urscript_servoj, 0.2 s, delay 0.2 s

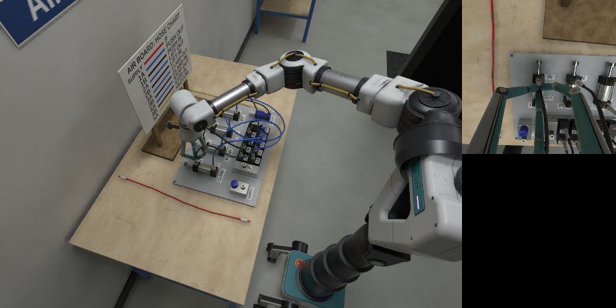R joints 75 34 -87 84 78 -83 168, 650 -182 956, 0 0 -100, -46 -89 0, 3, tips 0 -7 200, 9 5 200, -7 4 200. Torso joints 491. Base. Camera 330 331 1841, 18 -53 -83, -95 -31 -1
servoj([1.3147, 0.5902, -1.5199, 1.4701, 1.3623, -1.4567, 2.9400])
rq_move(250)
set_thumb([0.000, -0.007, 0.200])
set_index([0.009, 0.005, 0.200])
set_middle([-0.007, 0.004, 0.200])
set_torso([0.491])
set_base([0.000, 0.000, 0.0000])

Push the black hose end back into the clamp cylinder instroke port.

servoj([1.3104, 0.5667, -1.5202, 1.4271, 1.3613, -1.4493, 2.9205])
rq_move(255)
set_thumb([0.000, 0.002, 0.197])
set_index([-0.002, -0.001, 0.196])
set_middle([0.003, -0.002, 0.196])
